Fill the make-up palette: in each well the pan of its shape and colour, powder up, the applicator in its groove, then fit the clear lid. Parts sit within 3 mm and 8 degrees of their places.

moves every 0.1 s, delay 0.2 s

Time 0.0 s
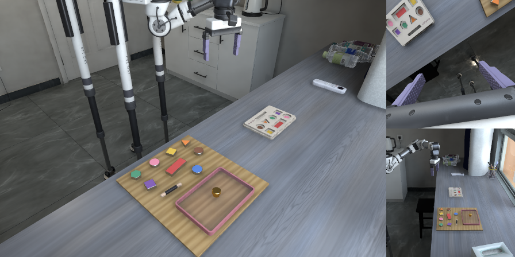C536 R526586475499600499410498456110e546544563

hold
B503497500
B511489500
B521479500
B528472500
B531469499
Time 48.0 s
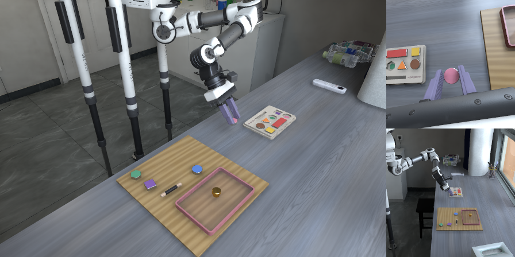C536 R540625434547582469445499416031e558559529

R548503527501487500500
R548503527501486500500
R548505527500486499500
R548506527500487499500
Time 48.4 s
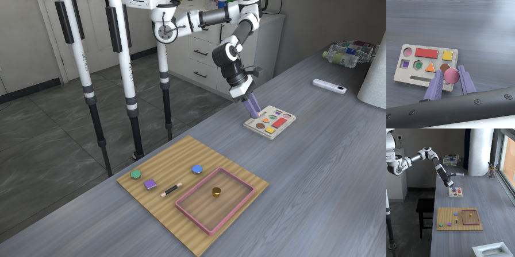C536 R562626446552583480464500407031e560560542

R547508527500487500500
R545510525500487500500
R538512522500489500500
R531513518500492500500
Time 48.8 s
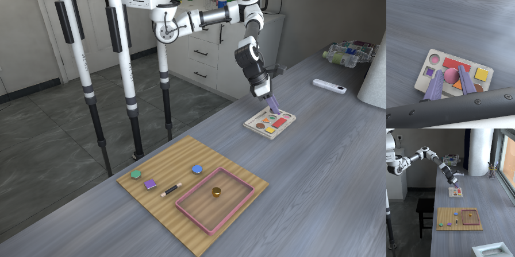C536 R582630457555583490483500401031e560563551

R521513511500495499500
R511513506500496499500
R504508502
hold
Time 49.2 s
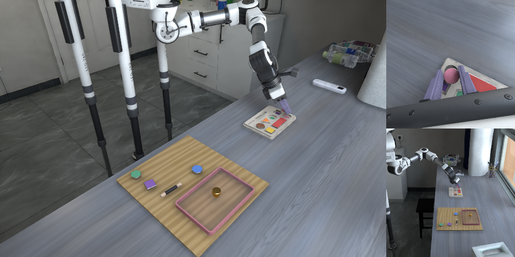C536 R592636463556582496492500400031e561566554

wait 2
R501501500
R503502500
R504503500
R504504500
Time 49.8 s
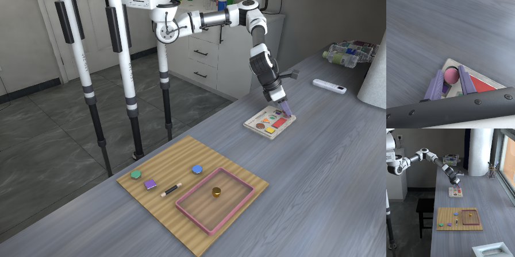C536 R592637463557582496493500400031e561567554

R503504500
R501503500
R500502499
R500503499
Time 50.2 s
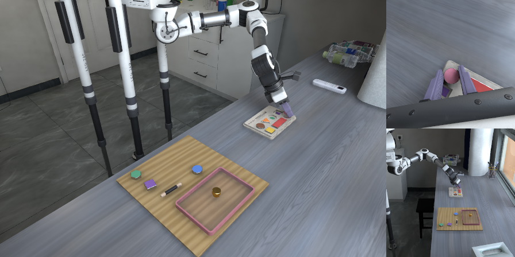C536 R594638463557582496493500400031e561568554

R500503500
R500503500
R500502500
hold
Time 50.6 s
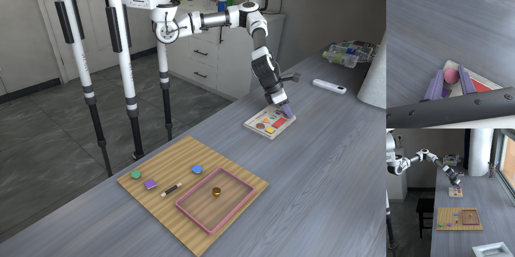C536 R594639463557582496493500400031e561568553

hold
R500500500500500500510
hold
hold
hold
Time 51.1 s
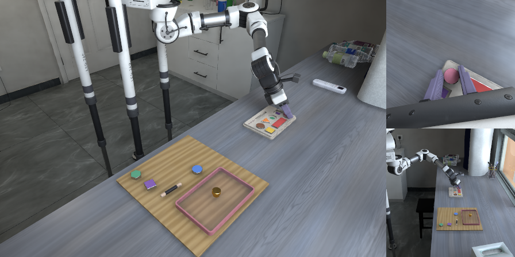C536 R594640463557582496493500400031e561569553

hold
hold
R496494498500501500500e499493499
R491487495500502500500
R483483488500504500500
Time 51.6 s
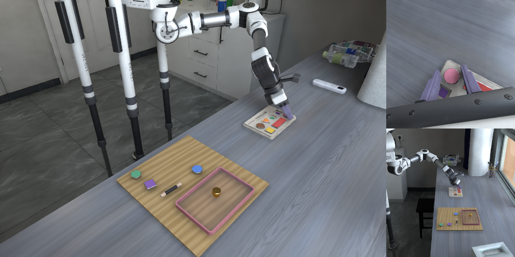C536 R594640463557582496492500400041e561569553

R475483481500506500500
R466486475500508500500
R460487471500509500500
R456489469500509500500
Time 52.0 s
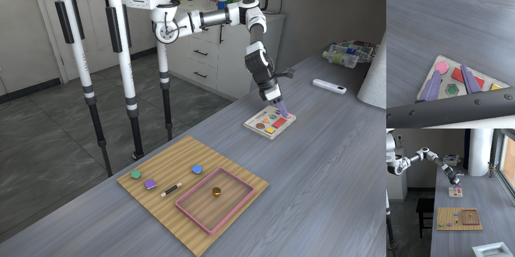C536 R583632455556582490484500401041e561564549

R456491468500510500500
R456493468500510500500
R456495468500510500500
R455496467500510500500
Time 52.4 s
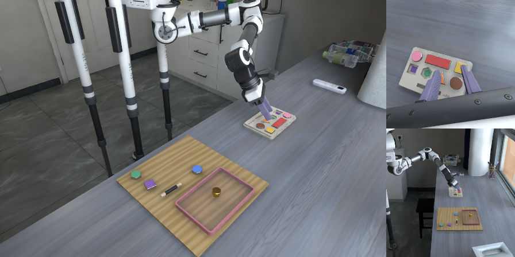C536 R564628441554582482469500405041e560562536

R455496467500510500500
R455496468500510500500
R455497468500510500500
R455498468500510500500e487498464
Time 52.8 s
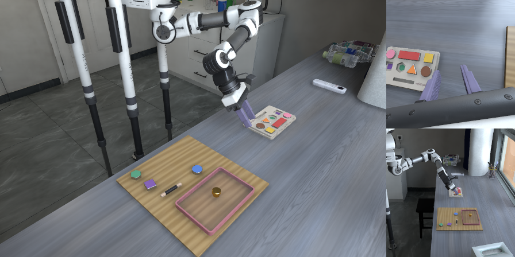C536 R544626427551582475455500411041e557562521

R456499468499510500500
R455499468499510500500
R455499468500510500500
R455500468500511500500
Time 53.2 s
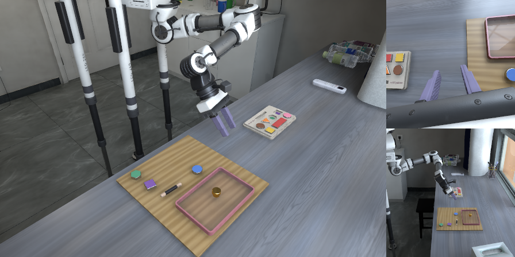C536 R527625415548582468444500417041e552561509

R455501468500511500500
R455501468499510501500
R454501468499510501500
R454502468500510500500
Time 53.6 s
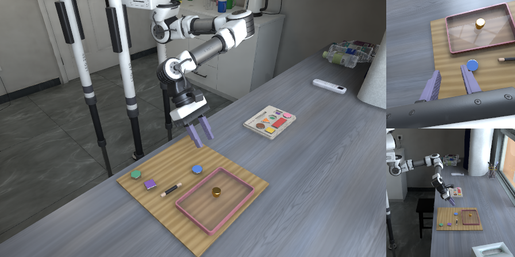C536 R504626399541582460431500428041e541564490

R455504468500510500500
R455506469499510500500
R457507470499510500500
R462508474499509500500
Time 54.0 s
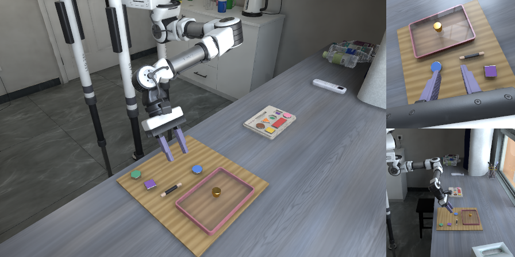C536 R487627387536582455422500438041e531566479

R469510478499507500500
R479511485500505500500
R488510491500503500500
R495506496
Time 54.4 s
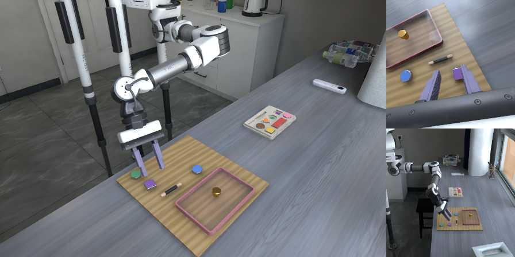C536 R471632376530582451415500448041e518571468

hold
R500500500
hold
R500501500
R501507499
R502514499
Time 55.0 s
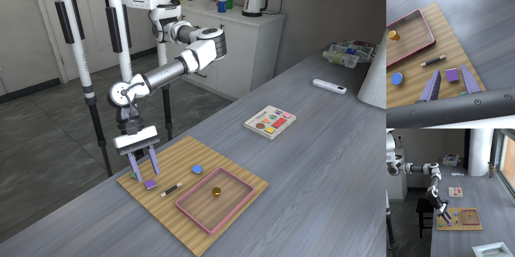C536 R469633375530582450414500449041e516572467

R501516499500501501500
R500514499
R500509500
hold
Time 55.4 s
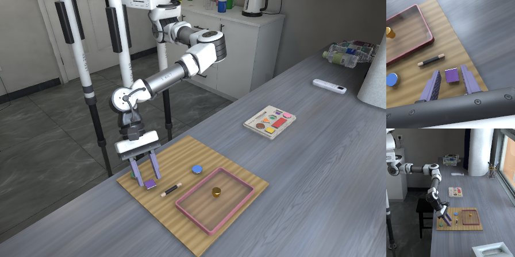C536 R470639375529582450414500449041e517575467

hold
hold
R500500500500500500481
hold
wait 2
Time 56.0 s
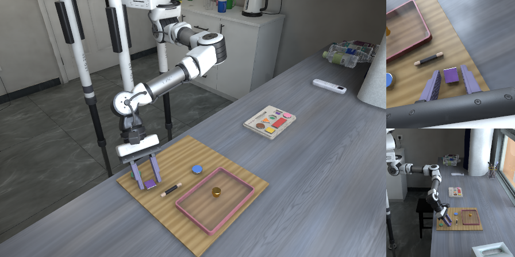C536 R470640375529582450414500450041e517576467

hold
hold
R500500500500500500495
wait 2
R503493502
R507486506
R516482513500499500500
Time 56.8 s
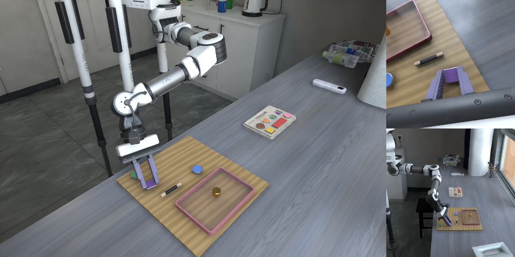C536 R470640375529582450414500450027e517575468

R524482520500498499500
R533484527500497499500e529484523
R538486531500497500500e534483530
R541488534501497500500
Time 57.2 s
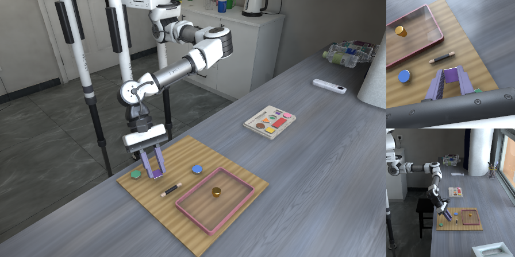C536 R478632382530581450414500448027e527569475

R541491535501497500500
R542494535500497500500
R543495535500497500500
R542496535501497500500
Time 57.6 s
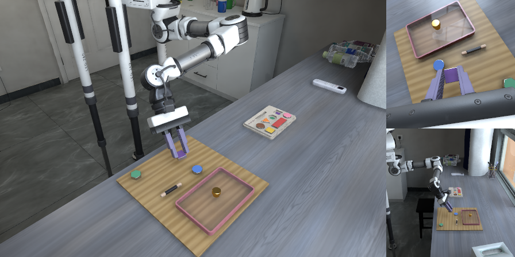C536 R493628394532581451416500445027e538565486

R542496535501497500500
R542498535501497500500
R542499535500497500500
R542499535500497500500e515494548
